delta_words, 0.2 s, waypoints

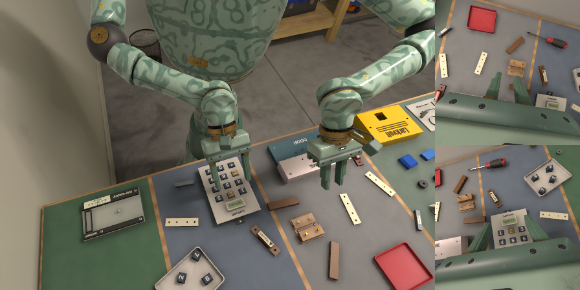R 38 600 301, 19 80 -57, -94 -1 -33, 70. L 278 569 281, 15 88 -44, -95 0 -31, 27. Base. Camera 738, 0 83 56, 100 0 0

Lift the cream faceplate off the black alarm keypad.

R down 20 away 1 L down 20 away 1 tipaway 0 B500500500
